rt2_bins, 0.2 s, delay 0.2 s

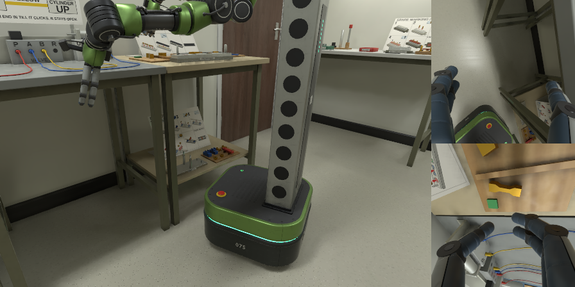R 618 32 983, 32 14 -94, -88 41 -24, 26, tips 0 -22 146, 12 21 147, -12 22 147. L 387 587 823, 44 6 -90, 72 -62 31, 126, tips 0 75 145, 12 -74 147, -12 -74 147. Base. Camera -309 1108 974, 42 -82 -39, -89 -46 1

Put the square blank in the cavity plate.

0 138 129 103 120 144 125 203 128 128 128 128 128 128 128 128 128 128 128 128 128 128 128 0 128 128 128 128 128 128 128 128 128 128 128 128
